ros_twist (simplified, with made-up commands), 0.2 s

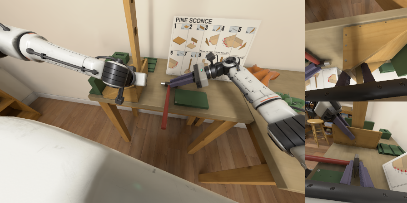R 575 69 34, -15 85 -50, 98 18 0, 21. L 509 234 57, 71 13 -69, -17 99 0, 29. Base. Head 20 52. Camera 140 25 413, 58 21 -79, 34 -94 0

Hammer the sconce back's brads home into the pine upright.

right_twist: {linear: {x: 0.000, y: 0.001, z: -0.038}, angular: {x: 0.00, y: -0.05, z: 0.01}}
right_gripper: {position: 0.031}
left_twist: {linear: {x: 0.000, y: 0.000, z: 0.000}, angular: {x: 0.00, y: 0.00, z: 0.00}}
left_gripper: {position: 0.000}
cmd_vel: {linear: {x: 0.000, y: 0.000}, angular: {z: 0.00}}
head: {pan: 0.00, tilt: 0.00}
